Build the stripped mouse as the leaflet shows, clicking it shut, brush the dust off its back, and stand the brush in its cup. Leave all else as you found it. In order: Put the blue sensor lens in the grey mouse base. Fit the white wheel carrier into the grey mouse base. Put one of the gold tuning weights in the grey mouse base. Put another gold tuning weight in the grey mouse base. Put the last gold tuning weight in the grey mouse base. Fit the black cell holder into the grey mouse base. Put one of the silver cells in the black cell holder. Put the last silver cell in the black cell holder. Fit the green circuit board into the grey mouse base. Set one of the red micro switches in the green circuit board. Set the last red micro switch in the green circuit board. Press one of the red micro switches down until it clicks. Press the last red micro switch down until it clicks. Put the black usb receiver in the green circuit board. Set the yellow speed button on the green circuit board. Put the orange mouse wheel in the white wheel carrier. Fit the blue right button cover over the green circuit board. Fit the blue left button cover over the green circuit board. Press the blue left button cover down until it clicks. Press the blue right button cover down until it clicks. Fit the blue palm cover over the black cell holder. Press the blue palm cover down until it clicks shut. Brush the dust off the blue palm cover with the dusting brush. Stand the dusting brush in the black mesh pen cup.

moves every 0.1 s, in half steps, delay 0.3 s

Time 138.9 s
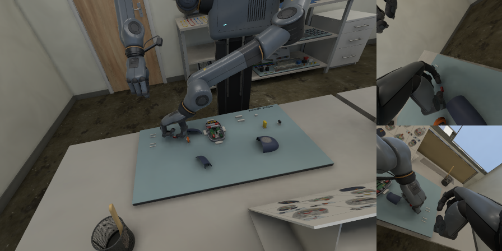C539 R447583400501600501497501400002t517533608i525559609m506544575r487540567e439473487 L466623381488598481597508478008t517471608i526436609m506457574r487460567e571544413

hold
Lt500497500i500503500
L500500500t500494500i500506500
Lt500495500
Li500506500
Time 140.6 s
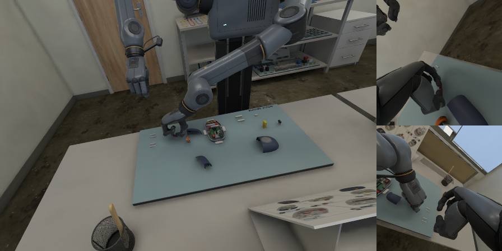C539 R447583400501600501497501400002t517533608i525559609m506544575r487540567e439473487 L466621382488598482597508476001t517467608i525444609m506456569r487460561e572544412

L564478493500542500500m500499498r500499499e544502484
L569484492500546500500e541508490
L572488492503548500500e532508493
L573490491503550500500
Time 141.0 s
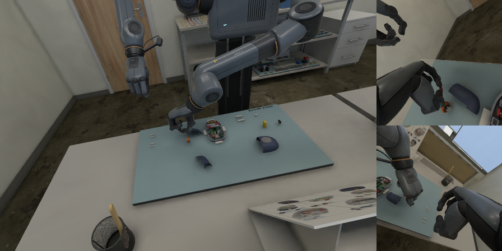C539 R447583399501600501497501400002t517533608i525559609m506544575r487540567e439473487 L476615381484597484590508457000t517467608i525444609m506456567r487460559e580541408

L575494490501550499500
L573498491501550499500
L573504491501548499500
L571512491501546499500
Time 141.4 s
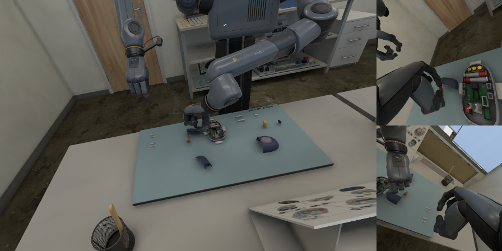C539 R447583400501600501497501400002t517533608i525559609m506544575r487540567e439473487 L491613379479597491569508428001t517467608i525444609m506455565r487459558e588543406

L565520491501542499500
L545526494501532499500
L524530498500518500500e480502506
L511524500499508499500
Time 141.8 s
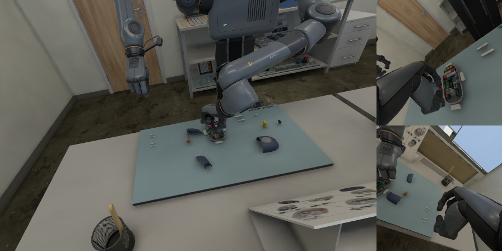C539 R447583400501600501497501400002t517533608i525559609m506544575r487540567e439473487 L506614377478597498541508409001t517467608i525444609m506455565r487459558e590544406

L503512500
L501506501
hold
L501502499
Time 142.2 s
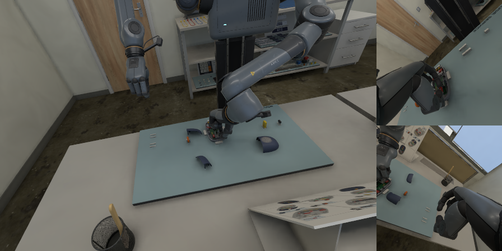C539 R447583400501600501497501400002t517533608i525559609m506544575r487540567e439473487 L511619377478597501530508405001t517467608i525444609m506455565r487459558e587544407

hold
hold
hold
L501500501497502506500
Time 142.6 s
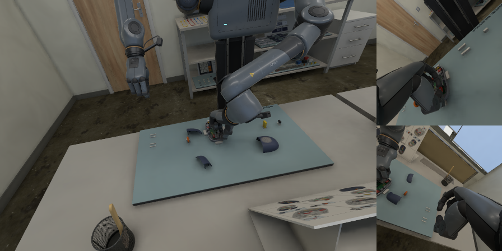C539 R447583400501600501497501400002t517533608i525559609m506544575r487540567e439473487 L511620377478598501530508405001t517467608i525444609m506455565r487459558e586545407

L503500503494504511500
hold
hold
L499502501
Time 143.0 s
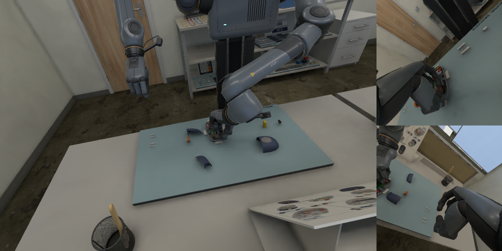C539 R447583400501600501497501400002t517533608i525559609m506544575r487540567e439473487 L511620377476597500529507405001t517467608i525444609m506455565r487459558e587545407

hold
hold
L500500500
hold
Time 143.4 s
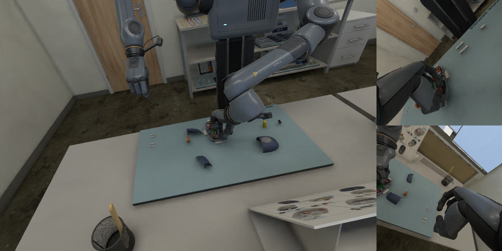C539 R447583400501600501497501400002t517533608i525559609m506544575r487540567e439473487 L511620377473596499528507404001t517467608i525444609m506455565r487459558e590546407

hold
Lt501497498i500503498r500499500
Lt500499499i500501499
Lt500501500i500499500r500501500
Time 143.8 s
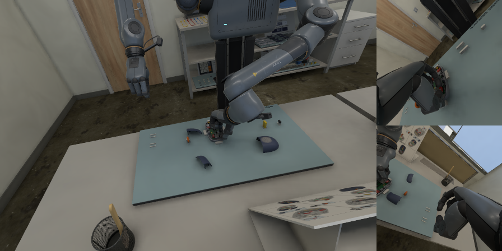C539 R447583400501600501497501400002t517533608i525559609m506544575r487540567e439473487 L511620377473596499528507404001t517467608i525444609m506455565r487459558e590546407

Lt500502500i500498500r500501500
Lt500503500i500497500
Lt500506500i501492500m500501504r500500503
Lt500510501i501488500m500500506r500501505
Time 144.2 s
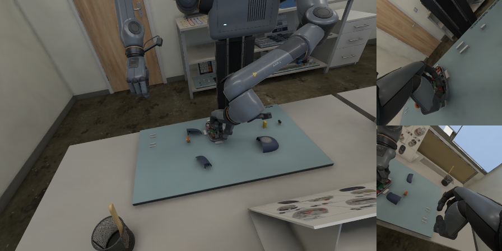C539 R447583400501600501497501400002t517533608i525559609m506544575r487540567e439473487 L511620377473596499528507404001t517468608i525444609m506455565r487459558e590546407

Li501489500m500500506r500501506
Lt501504500m500500506r500500505
Lr500500504
L500498500t500500499
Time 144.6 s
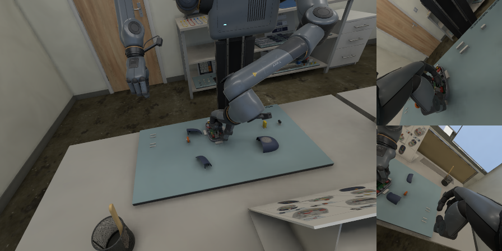C539 R447583400501600501497501400002t517533608i525559609m506544575r487540567e439473487 L511620377473596499528507404013t517475608i526434609m506456569r487460562e590546407

L501484501m500500501
L501470501500498500500m500500501
L501472501499488499500
L500484503500476497500
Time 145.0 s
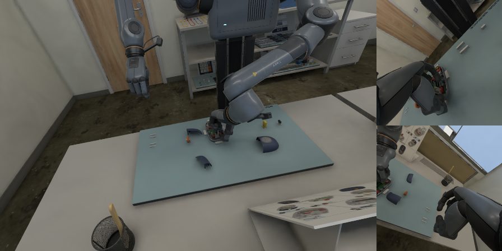C539 R447583400501600501497501400002t517533608i525559609m506544575r487540567e439473487 L511620377473596499528507404018t517477608i526430609m506456574r487460566e590546407

L501492504500466497500
L501494504500460497500e555494493
L501494504500458497500
L500494503500458497500
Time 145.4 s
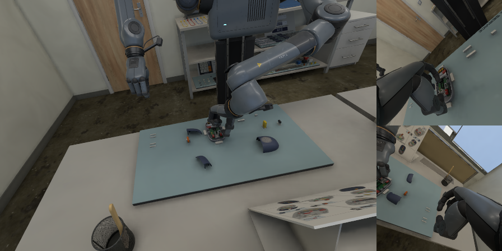C539 R447583400501600501497501400002t517533608i525559609m506544575r487540567e439473487 L511615378475597495539506408018t517478607i526430609m506456575r487460567e596544405

L500496506501458496500
L500496506501458496500
L500498503501460496500
L500498503501460496500e524478496
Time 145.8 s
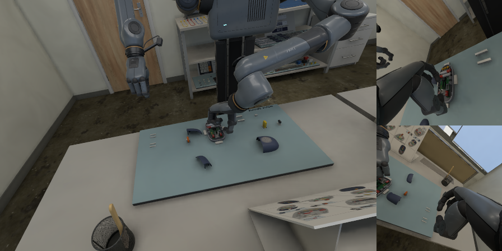C539 R447583400501600501497501400002t517533608i525559609m506544575r487540567e439473487 L511614378480597488566504425018t517478607i526430609m506456575r487460567e607543404

L500498503501460496500
L501498501501460496500
L500498503501458496500
L500498503503456497500
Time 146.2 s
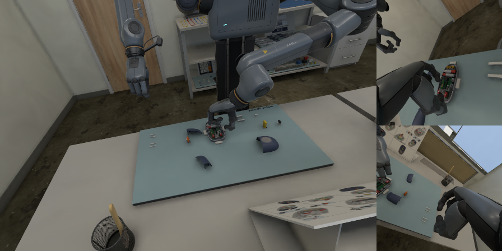C539 R447583400501600501497501400002t517533608i525559609m506544575r487540567e439473487 L511613379488598484586502448018t517478607i526430609m506456575r487460567e613540404

L501500504504452496500
L501500504504448496500
L500498503506444497500
L499498501506438497500
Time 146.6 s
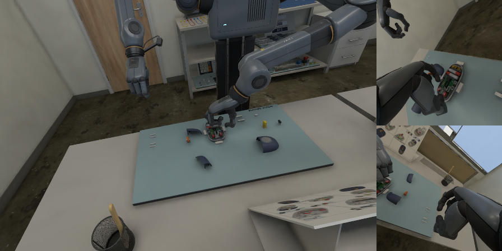C539 R447583400501600501497501400002t517533608i525559609m506544575r487540567e439473487 L512613379496598483597500477018t517478607i526430609m506456575r487460567e617536403

L500498500506434497500
L500500503506434497500
L501500501506434497500
L500500500504434499500
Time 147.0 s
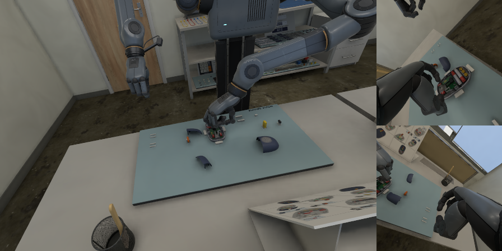C539 R447583400501600501497501400002t517533608i525559609m506544575r487540567e439473487 L512613380505599488598497520018t517478607i526430609m506456575r487460567e619543406

L501502501506434500500
L503502500507434501500e472532514
L503502500507434501500
L501502501507434501500
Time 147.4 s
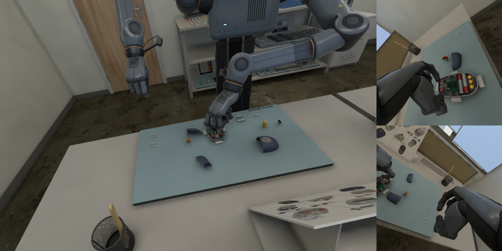C539 R447583400501600501497501400002t517533608i525559609m506544575r487540567e439473487 L513613380510599496577495564018t517478607i526430609m506456575r487460567e617554411

R500500500 L503504503506434503500
L504504501504436501500e463524517
L506506503504438501500
L503508503504442504500
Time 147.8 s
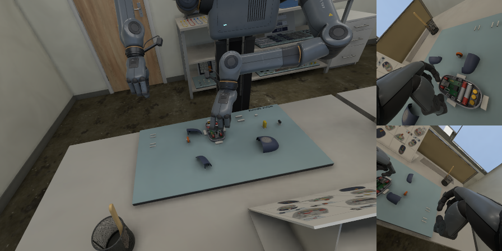C539 R447583400501600501497501400002t517533608i525559609m506544575r487540567e439473487 L513613381508600506538491592018t517478607i526430609m506456575r487460567e610561414

L501514501503456503500
L501518501501474501500
L501516501500488500500
L501512501
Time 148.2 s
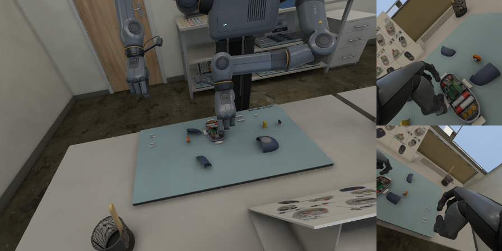C539 R447583400501600501497501400002t517533608i525559609m506544575r487540567e439473487 L514615381501599512495489599018t517478607i526430609m506456575r487460567e603567418

L500506500
hold
hold
L499504501499502501500
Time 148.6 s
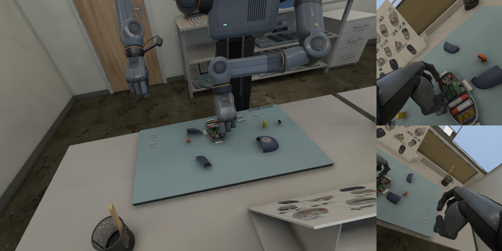C539 R447583400501600501497501400002t517533608i525559609m506544575r487540567e439473487 L514618382500599512486488598018t517478607i526430609m506456575r487460567e600569420

L499506501
L500506503
L501506501
L500510500
L500516500
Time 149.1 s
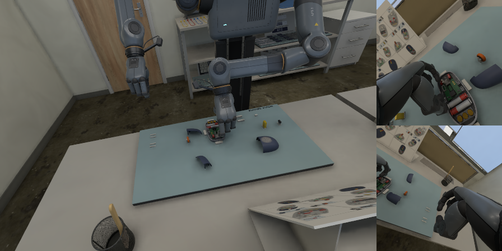C539 R447583400501600501497501400002t517533608i525559609m506544575r487540567e439473487 L514619382499599511487489599018t517478607i526430609m506456575r487460567e600569421

L500520500e500500500
L500524503
L500528503503500500500i500497503
L501532504
